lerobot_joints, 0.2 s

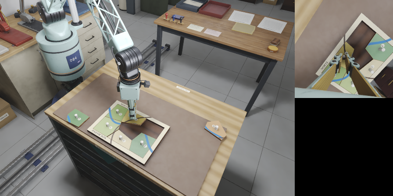R joints 16 49 82 0 48 -48, 901 -249 61, 1 0 -100, 53 -85 0, 14. Torso joints 103. Base. Camera 1345 -771 882, -39 58 -72, 82 57 1
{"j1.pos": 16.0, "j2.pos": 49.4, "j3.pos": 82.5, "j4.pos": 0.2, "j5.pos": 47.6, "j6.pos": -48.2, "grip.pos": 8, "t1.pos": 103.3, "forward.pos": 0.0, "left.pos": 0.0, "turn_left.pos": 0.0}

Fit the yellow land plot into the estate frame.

{"j1.pos": 15.9, "j2.pos": 49.6, "j3.pos": 82.0, "j4.pos": -0.4, "j5.pos": 48.3, "j6.pos": -47.7, "grip.pos": 23, "t1.pos": 103.3, "forward.pos": 0.0, "left.pos": 0.1, "turn_left.pos": 0.0}
